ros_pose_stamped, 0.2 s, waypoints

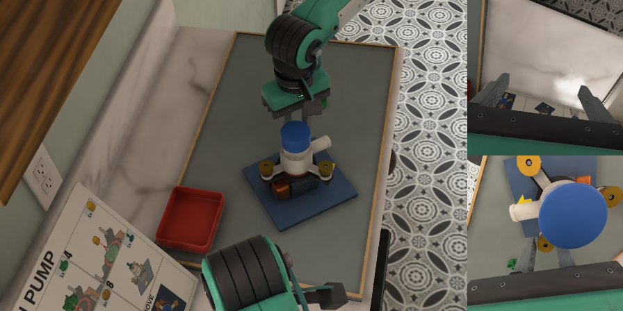R 550 -278 112, -1 0 -100, 85 53 -1, 30. L 573 184 208, 0 0 -100, 0 100 0, 110. Base. Camera 495 464 980, 15 -60 -78, -99 -11 -10
right_pose: {position: {x: 0.5503, y: -0.2777, z: 0.1117}, orientation: {x: -0.485, y: -0.874, z: 0.001, w: 0.004}}
right_gripper: {position: 0.0295}
left_pose: {position: {x: 0.5730, y: 0.1840, z: 0.2084}, orientation: {x: 0.000, y: -1.000, z: -0.001, w: 0.002}}
left_gripper: {position: 0.1100}
base: {forward: 0.0000, left: 0.0000, turn_left: 0.000}

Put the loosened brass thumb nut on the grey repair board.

right_pose: {position: {x: 0.5504, y: -0.2771, z: 0.1137}, orientation: {x: -0.692, y: -0.722, z: 0.000, w: 0.004}}
left_pose: {position: {x: 0.5735, y: 0.1838, z: 0.2100}, orientation: {x: 0.000, y: -1.000, z: 0.000, w: 0.001}}
